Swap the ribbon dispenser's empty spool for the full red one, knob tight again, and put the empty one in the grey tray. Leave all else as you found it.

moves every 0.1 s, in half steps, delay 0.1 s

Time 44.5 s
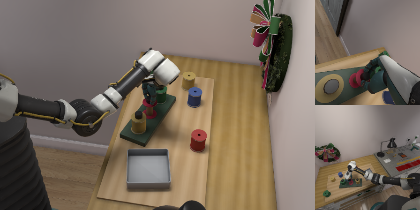C543 R502734519501600500453500588025t517526624i524566626m506566625r490543556l478542551e449701457

R496494499499444501500t499493500i500507500m500508500r500499502
Rt499496500m501504500r500498506l501498505
R494494497500506500500i500501500r500499504l501499504
R494496497500536500500t500501500i500499500m500499500
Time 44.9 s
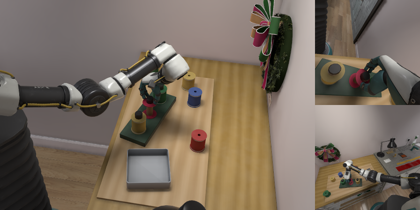C543 R502734519500600500428500569038t515521624i524574626m506573625r490541560l478540554e454687466

R496498499500562500500m500499500r500498503l500500502
R496496499500582500500r500498503
R494496500500594500500r500499503l500500502
R494496500500604500500l500500502
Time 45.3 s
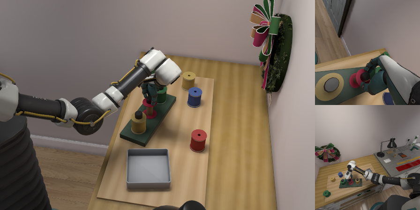C543 R502734519500600500465500594036t515522624i524572626m506572625r490539564l478540557e449700458

R496498502500610500500r500501501
R497496503501612499500r500501501
R497496503501614499500r500501501l501499501
R497496500500614500500
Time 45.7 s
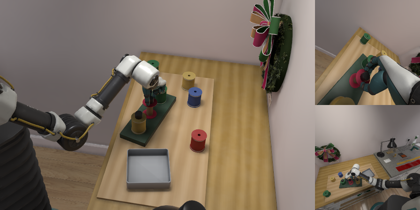C543 R502734519500600500538500593036t515522624i524572626m506572625r490540565l478540559e437714453

R497498500500614500500
R497498500499612499500
R496498502497612500500
R496496502497612500500
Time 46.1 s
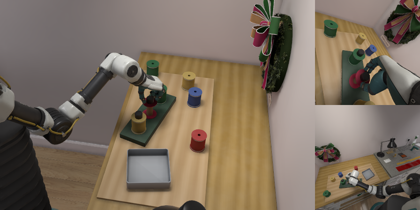C543 R502734518500600501592500540036t515522624i524572626m506572625r491540566l479539559e422717463

R497496503497614500500
R499498501497614500500
R499496501499612501500
R497496500500608500500
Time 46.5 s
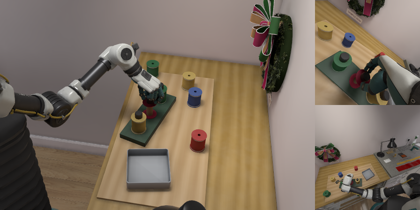C543 R502734519500600500596501474036t515522624i524572626m506572625r491540566l479539559e420710475

R497494500499602499500
R497496500499588499500
R499494499500570500500t500505500i500494500m500495500
R496496499500542500500
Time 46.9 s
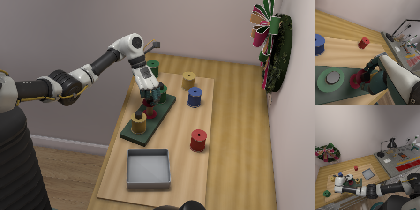C543 R502734519500600500553500415035t515522624i524572626m506572625r491540566l479539559e429694485

Rt500505500i500494500m500495500
Rt499500500i500498500m500499500
Rt500510497i499495498m500496498r500500499l500501499
Rt501522493i498489496m500491496r500500497l500500498
Rt503530489i498485495m499487495l501500497
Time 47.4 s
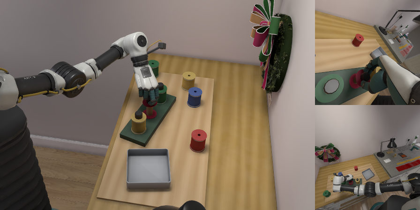C543 R502734519500600500541500409026t516526624i524566626m506567625r491540566l479539559e433687487

Rt503532487i498484494m499486494r499500497l501500497
R497494497500488500500t504537483i497481493m499483493r499500497
R497494497500466500500t504538481i497480492m500483492r500500497l500500498
R499496499500438500500t504540480i497478491m500481491r500500497l500500498
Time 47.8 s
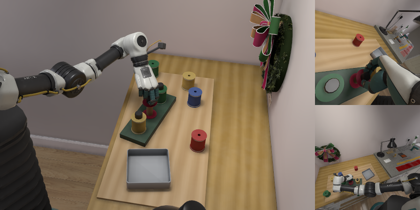C543 R502734519500600500544500410021t516529624i524564625m505565624r490540561l479539556e432688487

R497496497501414499500l500500498
R497494497501400499500i496478492m499480491r500501497l500501498
R499496499500392500500t505539482i496480493m499481492
R499496499499390499500t505537483i497480493m499482492l500501498
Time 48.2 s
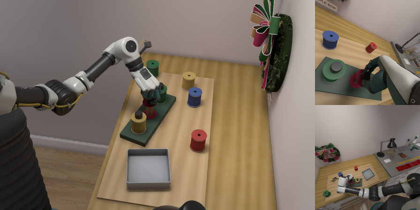C543 R502734519500600501583501444020t515529624i524564625m507565624r490540558l479540553e423704479

R499496499500388500500t504535484i498481493m499483493r500501499l500501499
R499496499501386499500t504532487i498483494m499485494l500501499
R499496499500384500500t503530488i497484494m499486494r499501499l500501499
R499496499501386499500t502529489i497485495m500487495r499501499
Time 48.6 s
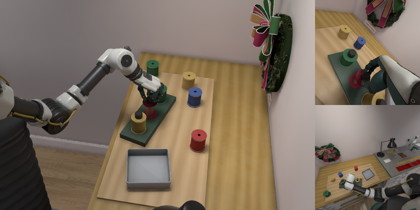C543 R502734519499600500599501516021t516529624i524564625m506564625r490542557l478541551e419714469

R500496500500386500500t502527490i497485495m500488495r500501499
R500496500500386500500
R500496500500386500500t502528489r500501500
R497496500501386501500t500518494i499491497m500493497
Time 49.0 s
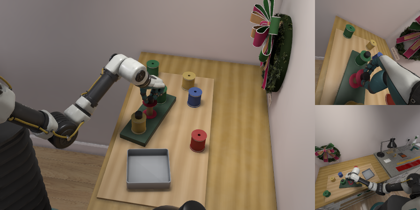C543 R502734519500600499559500581021t516528624i524564625m506564625r490543556l478542551e430716457

R499496501500386503500t500503500i500498500m500499500r499500500
R499496501500388503500t500499500i500501500m500501500r500499500
R497496500500394503500i499500500m500499500
R497496500500400503500i499500500m500501500
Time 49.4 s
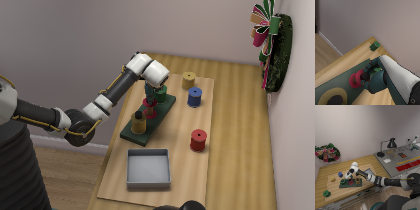C543 R502734519501600499486501599024t517526624i524566626m506565625r490543556l478542551e445707454

R497496500500414503500t499498500i500502500m500503500
R496494499501430501500t498493500i500506500m500508500r500499502l500500502
R494494497500460500500t497493500i500507499m500508500r500499506l500499503
R496494499500488500500t498497500i500504499m500503500r500499505l501498506
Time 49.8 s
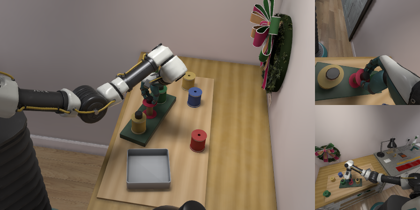C543 R502734519500600500433500574030t517524624i524569626m506569625r490542556l478542551e453690464

R496496499500522500500i500501500l501499504
R496496499500548500500t500501500i500499500r500500502l500500502
R494498497500574500500t500501500r500500502l500500502
R496496499500590500500i500499500r500500502
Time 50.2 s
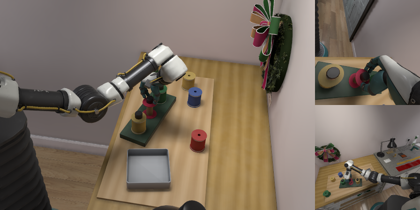C543 R502734519500600500439500579037t515521624i524573625m506573625r490541562l478540556e452694462

R494498500500600500500r500500502
R496496502500606500500r500500502l500500501
R496496502501610501500r500500502
R496496502501612501500l501500501
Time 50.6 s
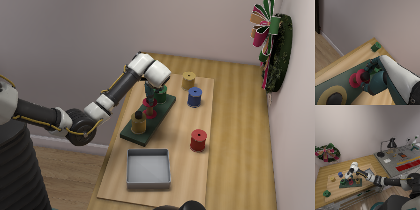C543 R502734519500600499491501600036t515521624i524572625m506572625r490541564l478540558e442709453

R496498502500614500500
R497498503499614499500
R499496501499614499500l500499501
R497496500499612499500
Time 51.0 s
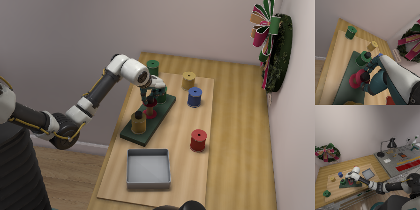C543 R502734519499600501563500578036t515521624i524572625m506572625r490541566l479540559e427717458

R497496500497614500500
R496498502497614500500
R497498503497614500500
R497498503497612500500
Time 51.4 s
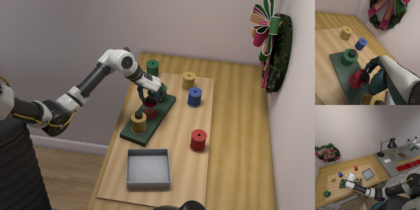C543 R502734519499600501600501502036t515521624i524572625m506572625r490541566l479539560e419713470

R499496501500610500500
R497496500500608500500
R497494500500596500500
R497494500499580499500
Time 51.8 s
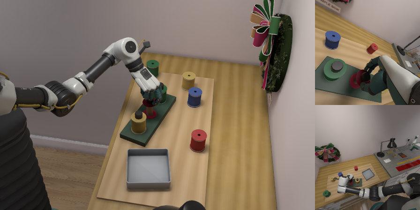C543 R502734519500600501574501433036t515521624i524572625m506572625r490541566l479539560e425700481

R497494497499556499500t500505500i500495500m500496500
R497496497500528500500
R496496499t500504500i500495500m500495500
Rt500504500i500496500m500496500
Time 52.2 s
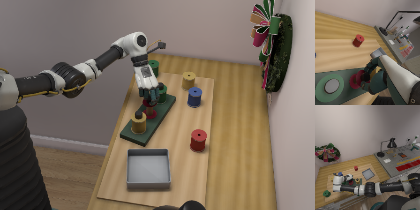C543 R502734519500600499543499410031t515524624i524569625m506570625r490541566l479539560e433687487

Rt500504499i500499499m500499499
Rt501518495i499493498m500494497r500500498l500501498
Rt503531488i498486495m499487494r500500497l501500497
R499496499500496500500t504538482i497481493m499483492l501500497
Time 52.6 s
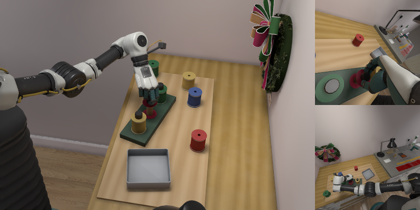C543 R502734519500600500541500409022t515528624i524565625m506566624r490541565l479539559e433687487

R497496497500476500500t504536483m499484493r500500497l501501497
R497494497500452500500t504536484i497481493m500483493r500500497l501500497
R497496497500426500500t504533486i498482494m500484494r500500497l500500498
R497496497500406500500t503528489i498485495m500487495r500500497l500500498
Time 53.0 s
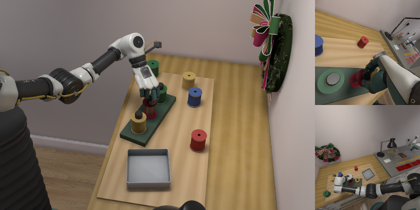C543 R502734519499600500559500420021t515529624i523564625m506565624r490541561l479540555e430693485

R497496497501396499500t502524492i498489497m500490497l500500498
R497496497500390497500t501519494i498491498m500492498r500501497l500501498
R499496499500386497500t500515495i499493498m501494498
R499496499499384499500t500512497i499494499m501496499l500501499
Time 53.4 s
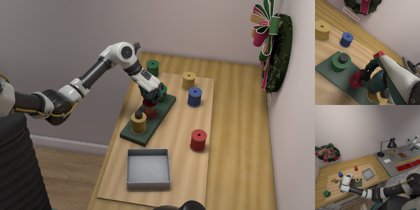C543 R502734519500600500597500478022t516529624i523565625m505565625r490541557l479540552e421709476

R500496497500386500500t500510498i499495499r499501499l500501499
R499496499500386500500t500512497i499494498
R499496499500386500500r499501499l500501499
R499496499501386499500t499512497r500501499
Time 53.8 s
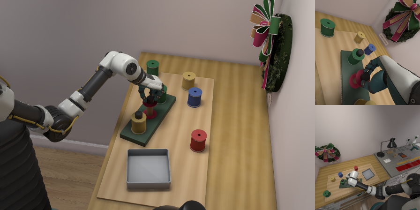C543 R502734519500600499590501544023t516528624i524565625m506565625r490542556l478541551e422716464

R499496499501384501500t499514496m500495498
R499496501501386501500t499516495i499492498m500494498
R500496500501386501500t499517495
R499496501501386501500t500518494i499491497m499493497
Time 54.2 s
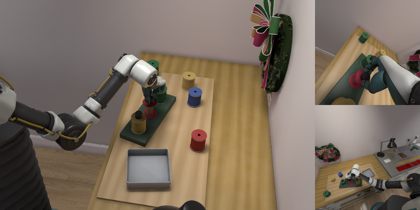C543 R502734519501600499524501597022t516528624i524565625m507565625r490543556l478542551e435714454

R499496501501390501500
R499496501500396503500i498491498
R499494501500408503500t499509498i499496499m500497499
R497494500501422501500t499500500i500499500m501500500
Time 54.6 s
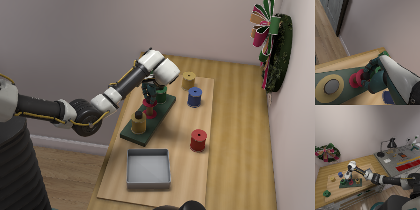C543 R502734519501600500460501592021t516528624i524565625m506565624r490543556l478542551e449701457

R497494500500446500500t500497500i500502500m501502500
R497496500500472500500t499496500i500504500m500504500
R496496499499504501500t499496500i500504500m500504500
R496498499499536501500
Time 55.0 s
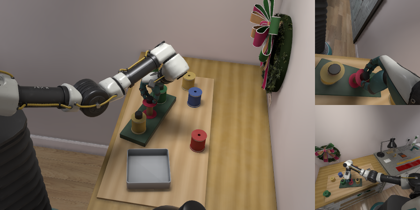C543 R502734519500600500428500569029t516525624i524569625m506569625r490543556l478542551e454688466

R494496497500562500500t500498500i500502500m500502500r500499502l500499501
R494496497500582500500r500498506l501498505
R494496500500594500500t500499500i499501500r500499504l500498504
R496498502500604500500r500499507l500500504
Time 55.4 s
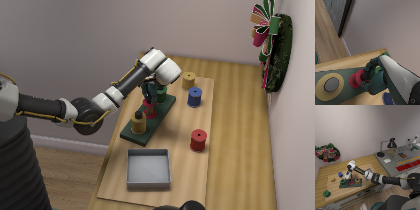C543 R502734519500600500457500590034t516522624i524571625m506571625r490541558l478541552e449700458

R496496502500610500500l500499504
R496496502501614499500i500501500r500499504l501499504
R499496501501614499500r500500502
R497498500500612500500m500501501
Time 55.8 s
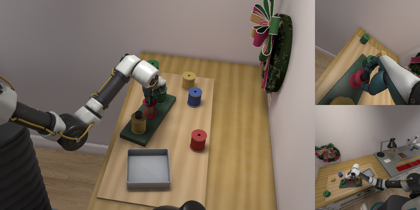C543 R502734519500600500538500592035t516522624i524572625m506571625r490540565l479539559e437714453

R497498500500612500500
R496498502497614500500
R497496503497614500500
R497496503497614500500
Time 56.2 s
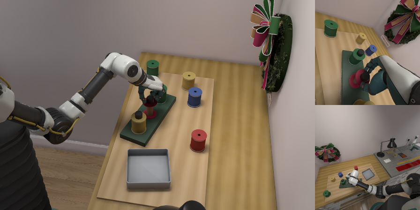C543 R502734519499600501592500540035t516522624i524572625m506572626r490540566l479539559e423717463

R497496500499614499500
R496496502499614499500
R497496503497612500500
R497496503499608501500
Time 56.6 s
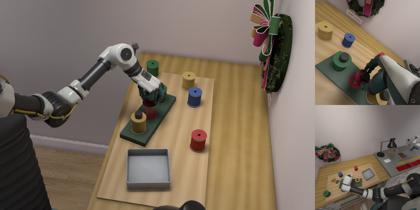C543 R502734519500600501594500465035t516522624i524572625m506572626r490540566l479539559e420710475

R499496499500602500500
R497496497500588500500
R497494497500570500500t499504500i500495500m500494500
R496494499500542500500
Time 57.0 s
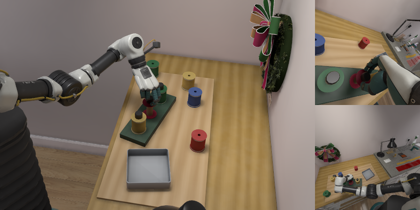C543 R502734519500600500553500415035t516522624i524572625m506572626r490540566l479539559e429694484

Rt500504500i500495500m500494499
Rt500499500i500499500m500499499
R497496500500500500500t501511498i499495499m500495498r500500499
Rt502528491i498488496m499487495r500500497l500501498
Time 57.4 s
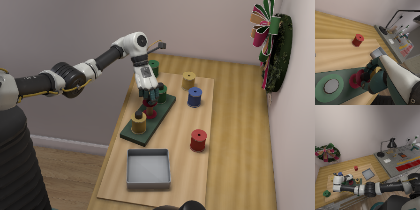C543 R502734519500600500542500409027t515525624i524567625m506566625r490540566l479539559e433688487

Rt505540482i498481493m499480491l501500497
Rt505538482r500500497l501500497
R499494499500488500500t505536484i498482494m499482492r500500497l501501498
R499494499500464500500t504532487i497484495m499483493r500500497l500500498
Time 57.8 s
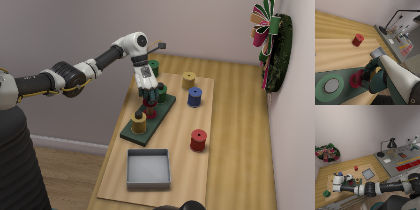C543 R502734519500600500542500409021t515529624i524565625m506564624r490540562l479539556e433687487

R499496499501438499500t503526490i497487496m500487495r500500497l500500498
R499496499501416499500t502521493i498490497m501490496r500500497l500500498
R499496499501402499500t500514496i499493498m501493498l500501498
R499496499499392499500t500511497i499495499m500495498r500501498l500501498
